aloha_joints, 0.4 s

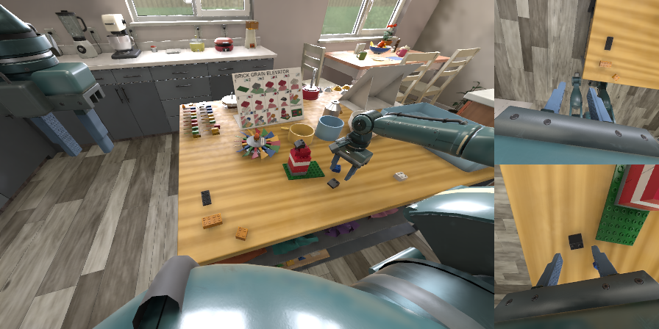R joints 77 81 -93 89 89 -75 -93, 403 -513 875, -1 0 -100, 98 18 -1, 56. L joints 125 37 -101 101 119 -97 53, 417 148 1160, 0 1 -100, -16 -99 -1, 41. Torso joints 405. Base. Head -20 44. Camera 107 -28 1338, 68 -25 -69, -34 -94 0
[2.185, 0.650, -1.754, 1.757, 2.075, -1.686, 0.928, 0.38, 1.351, 1.418, -1.626, 1.549, 1.545, -1.303, -1.615, 0.51, 0.405, 0.000, 0.000, 0.000, -0.349, 0.763]

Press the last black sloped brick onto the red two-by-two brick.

[2.185, 0.650, -1.755, 1.757, 2.075, -1.686, 0.928, 0.38, 1.323, 1.407, -1.636, 1.536, 1.542, -1.264, -1.615, 0.51, 0.405, 0.000, 0.000, 0.000, -0.349, 0.763]
